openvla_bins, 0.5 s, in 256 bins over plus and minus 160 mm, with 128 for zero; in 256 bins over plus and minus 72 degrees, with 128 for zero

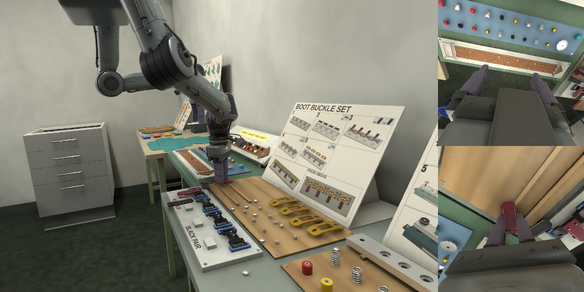R 10 112 980, 7 98 20, -42 21 -88, 27. L -94 -122 1285, 7 98 20, 33 16 -93, 94. Base. Camera 1130, -7 -98 -20

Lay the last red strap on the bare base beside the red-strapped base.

124 121 119 129 146 132 48 128 128 128 128 128 128 255 128 128 128
